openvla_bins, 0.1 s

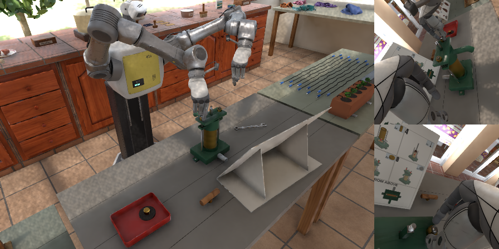R 62 -36 1006, 2 82 57, 9 56 -82, 10, tips 16 32 133, 17 70 135, 7 49 69, -11 46 61. L 223 -201 1157, 3 82 57, 34 -54 77, 12, tips 15 -31 134, 16 -70 135, 7 -47 80, -11 -43 71. Base. Camera 765, -3 -82 -57

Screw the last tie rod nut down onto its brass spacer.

128 128 128 127 94 105 27 128 128 128 128 128 128 128 128 128 128 128 129 128 128 128 128 128 128 29 128 128 128 128 128 128 128 128 128 128 128 128 128 128 128
